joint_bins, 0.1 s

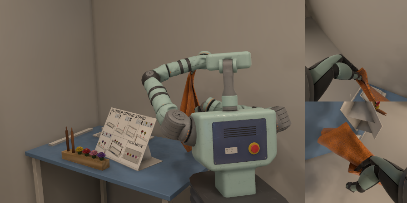R joints 82 31 -57 126 69 -147 53, 497 -46 294, 75 -60 -28, 59 80 -12, 22, tips 13 15 105, 12 64 106, 5 37 62. L joints 123 42 -62 99 92 -128 132, 537 12 514, 61 0 -79, -78 -20 -60, 0, tips 11 -35 106, 14 -48 107, 5 -38 52. Torso joints 221. Base. Camera -1205 565 746, 96 -18 -21, -19 -98 -2

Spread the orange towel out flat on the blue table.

128 128 128 128 128 128 128 71 128 128 128 128 128 128 128 128 128 128 128 128 128 128 128 128 0 128 128 128 128 128 128 128 128 128 128 128 128 128
